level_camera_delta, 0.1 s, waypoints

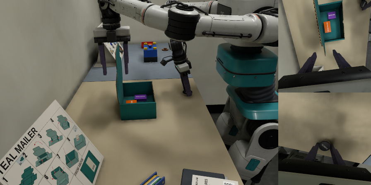R 225 540 1158, 24 97 2, -8 0 100, 49. L -107 317 895, 0 100 0, 100 0 1, 72. Base. Camera 1358, -2 42 91, 100 5 0

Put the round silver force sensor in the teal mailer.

R500497500500500500493 L500500500 B500500500
